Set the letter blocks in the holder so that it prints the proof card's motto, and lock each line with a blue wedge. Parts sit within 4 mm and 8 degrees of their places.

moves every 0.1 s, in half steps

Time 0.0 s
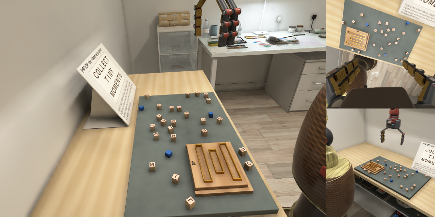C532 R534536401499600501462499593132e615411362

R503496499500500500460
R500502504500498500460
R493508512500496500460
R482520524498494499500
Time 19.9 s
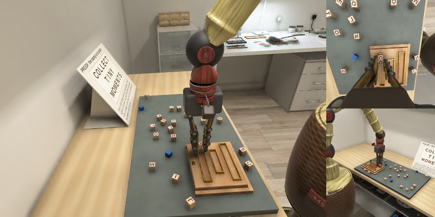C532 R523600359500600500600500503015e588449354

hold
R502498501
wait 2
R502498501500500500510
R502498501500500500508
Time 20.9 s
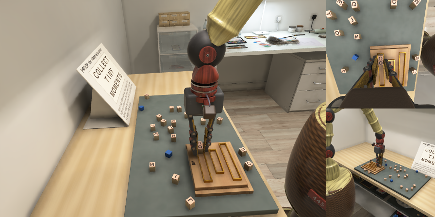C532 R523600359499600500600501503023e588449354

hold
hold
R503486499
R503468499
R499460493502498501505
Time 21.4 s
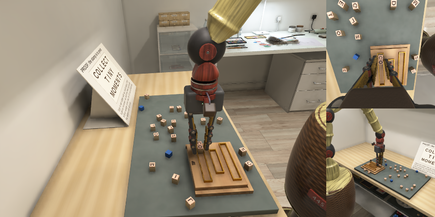C532 R523597359499600500600501503023e590447354

R498472483500492500500
R494484465500486500500
R487488449500478500500
R481488430500470500500
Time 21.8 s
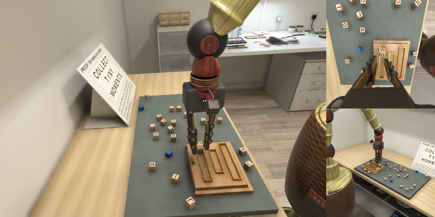C532 R521593353499600500599501513026e592446351

R477488417500464500500
R477492408500460500500
R477500405497458501500
R477506412497462501500
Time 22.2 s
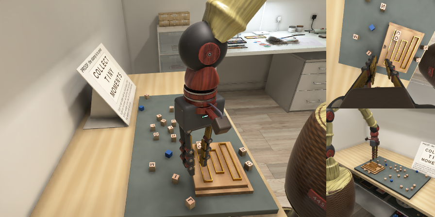C532 R516592334499600501592500540028e589447343

R480506425497466501500
R484506441500474500500
R489506458500482500500
R496506475497488501500
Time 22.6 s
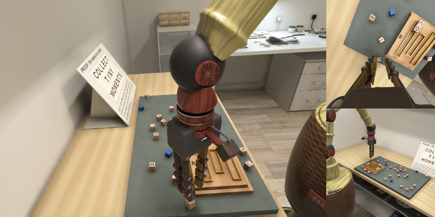C532 R512595321500600501582500557028e585450336

hold
hold
R501496503
hold
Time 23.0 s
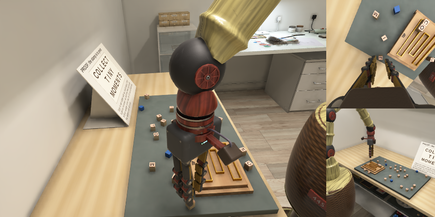C532 R512595320499600500581501559028e584451336

hold
hold
R501498503
hold
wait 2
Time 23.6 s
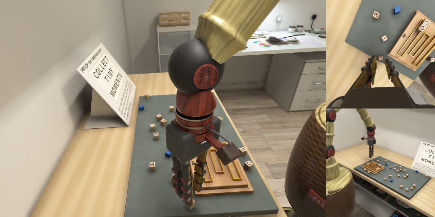C532 R512595320499600500581501559028e584451336

R502504501500504500500
R502512501500508500500
R502526501
R502534501
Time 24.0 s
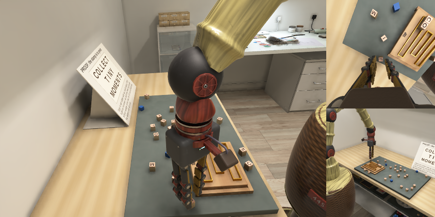C532 R512599320499600500583501556028e582452336

R502534501
R502526501
R504516502
R502508501
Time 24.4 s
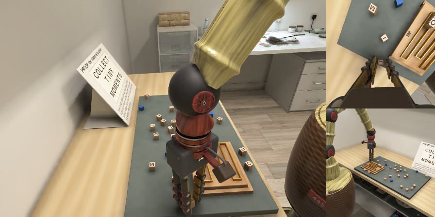C532 R512605320499600500583501556028e579456335

hold
hold
R502496501500500500472
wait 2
R502498501
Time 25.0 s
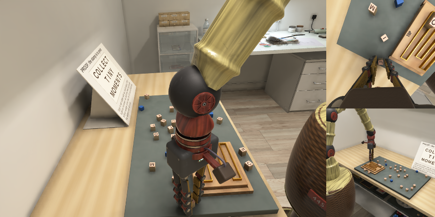C532 R512605320499600500583501556022e579456335

hold
hold
hold
hold
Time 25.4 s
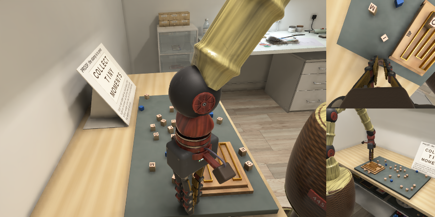C532 R512605320499600500583501556015e578456335

hold
hold
hold
hold
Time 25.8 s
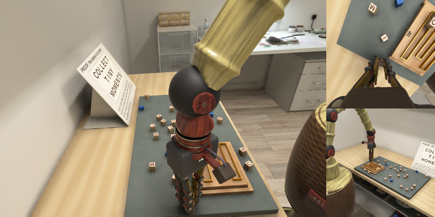C532 R512605320499600500583501556015e578456335

R502468501
R503440504
R504428514500506500500
R512442527501514498500
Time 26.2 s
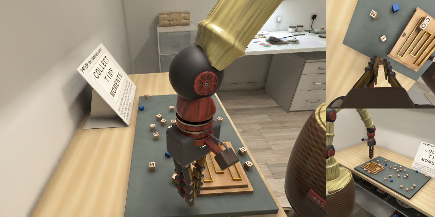C532 R512596321499600500584501555014e584451336

R515464547503524495500
R520486563505532491500
R526498582505542487500
R530498592505548487500
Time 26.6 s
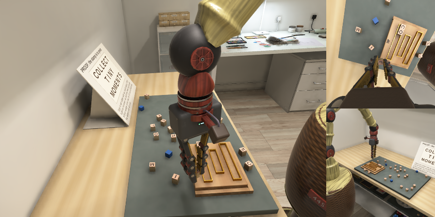C532 R516592333505600501594495535014e586449342

R532496588505546487500
R528498574503538486500
R520500554503528486500
R512502536503518486500
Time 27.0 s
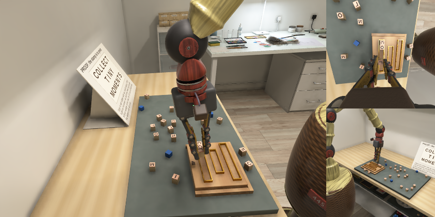C532 R521592349515599500599485507014e585449349

R507502517503510490500
hold
hold
hold
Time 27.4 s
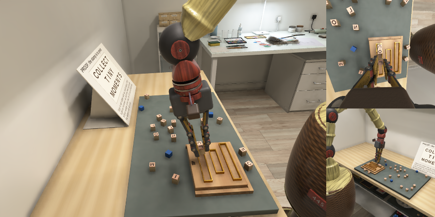C532 R522593351520598500598480502014e582450350

hold
R503496499
hold
R504496497
hold
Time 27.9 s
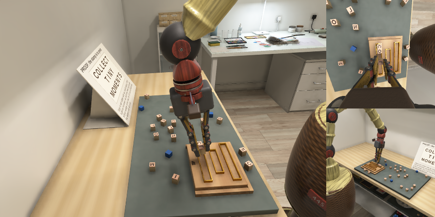C532 R522593351519598500598481502014e583450350

hold
hold
R500510509
R500520516
R501522514
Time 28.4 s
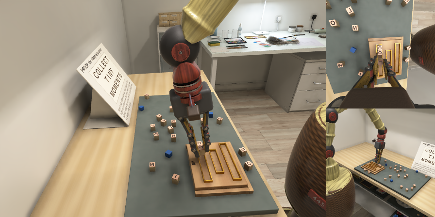C532 R522595353520598500598480502014e581452351

R502514508
R503510504
R504506502501500503500
R505506503500500512500
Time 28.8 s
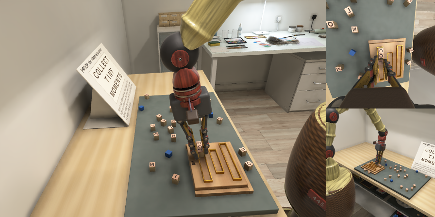C532 R522598354519598500598481502014e580453351

R508504502500500521500
R508502502498500524500
R508500502498500524500
R505500503499500518500
